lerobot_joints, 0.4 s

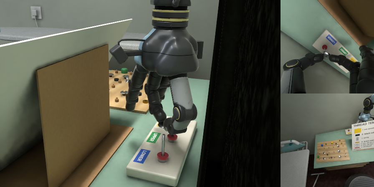R joints 32 52 35 91 -37 48 -107, 785 -109 854, 0 0 -100, -57 82 0, 15, tips 0 -23 158, 30 106 171, 0 15 159, -30 105 171. Torso joints 496. Camera 843 -566 1077, -21 92 -34, 97 23 2
{"j1.pos": 31.6, "j2.pos": 52.4, "j3.pos": 34.7, "j4.pos": 91.4, "j5.pos": -37.2, "j6.pos": 48.2, "j7.pos": -106.5, "grip.pos": 10, "thumb_x.pos": 0.0, "thumb_y.pos": -23.0, "thumb_z.pos": 157.9, "index_x.pos": 30.3, "index_y.pos": 105.6, "index_z.pos": 170.9, "middle_x.pos": 0.0, "middle_y.pos": 15.1, "middle_z.pos": 159.4, "ring_x.pos": -30.3, "ring_y.pos": 105.2, "ring_z.pos": 171.3, "t1.pos": 495.9}

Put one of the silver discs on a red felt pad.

{"j1.pos": 32.0, "j2.pos": 53.0, "j3.pos": 34.4, "j4.pos": 91.2, "j5.pos": -37.9, "j6.pos": 47.8, "j7.pos": -106.6, "grip.pos": 0, "thumb_x.pos": 0.0, "thumb_y.pos": -21.2, "thumb_z.pos": 156.9, "index_x.pos": 30.3, "index_y.pos": 105.6, "index_z.pos": 171.1, "middle_x.pos": 0.0, "middle_y.pos": 11.4, "middle_z.pos": 157.8, "ring_x.pos": -30.3, "ring_y.pos": 105.8, "ring_z.pos": 170.8, "t1.pos": 496.4}
